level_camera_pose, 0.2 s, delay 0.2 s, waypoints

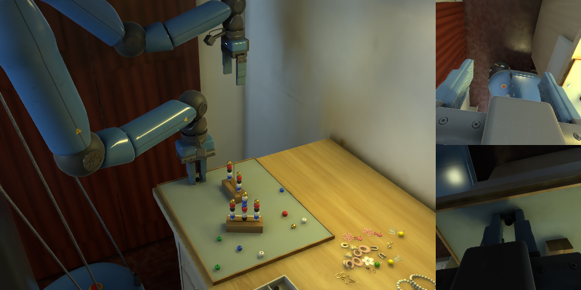R -77 673 951, 0 100 0, 91 0 41, 20. L 37 498 1265, 0 100 0, 37 0 -93, 94. Base. Camera 695, -1 51 86, 100 3 0
R481668488500600500591500541020 L509625566500600500537500407094 B500500500

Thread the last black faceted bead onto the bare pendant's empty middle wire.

R481668488500600500591500541009
